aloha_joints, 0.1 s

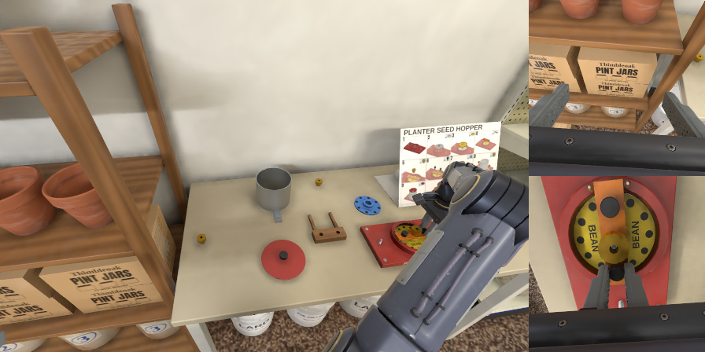R joints 68 34 6 63 -13 65 46, 275 -708 925, 0 0 -100, 96 -28 0, 16. L joints 33 -31 -9 130 41 43 91, 328 343 1137, 80 -17 -57, -23 -97 -4, 110. Torso joints 526. Base. Camera 48 -34 1550, 70 -31 -64, -41 -91 0
[0.582, -0.542, -0.157, 2.275, 0.718, 0.757, 1.587, 1.00, 1.182, 0.600, 0.098, 1.097, -0.228, 1.139, 0.804, 0.15, 0.526, 0.000, 0.000, 0.000]

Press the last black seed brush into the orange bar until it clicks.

[0.584, -0.545, -0.151, 2.274, 0.716, 0.758, 1.594, 1.00, 1.183, 0.619, 0.094, 1.103, -0.230, 1.117, 0.805, 0.00, 0.525, 0.000, 0.000, 0.000]
